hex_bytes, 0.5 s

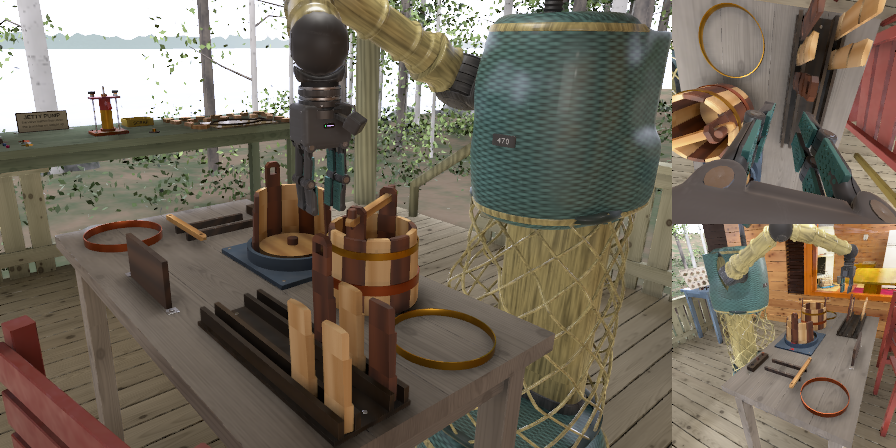R -21 233 816, 1 100 1, -87 2 -49, 34. Base. Camera 1271, 0 32 95, 100 -1 0

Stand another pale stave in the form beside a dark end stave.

D0F8908818337FF6AEB17800800800
